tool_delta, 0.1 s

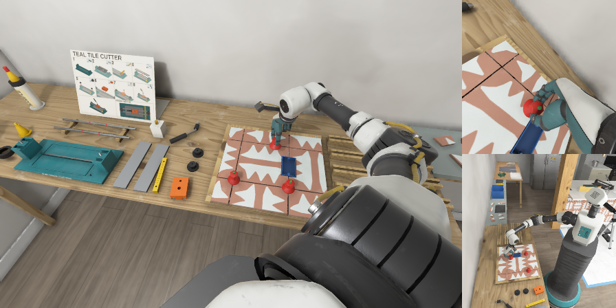R 179 611 583, -1 96 -27, 5 27 96, 25, tips 15 27 124, 25 66 126, 7 67 125, -10 43 56, -22 42 51. Base. Head -40 50. Camera 707, 0 77 64, 100 0 0

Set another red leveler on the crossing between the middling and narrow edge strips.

R501500500500500500485t502514496i499491498m500494498r500500500l500500500 B528495554
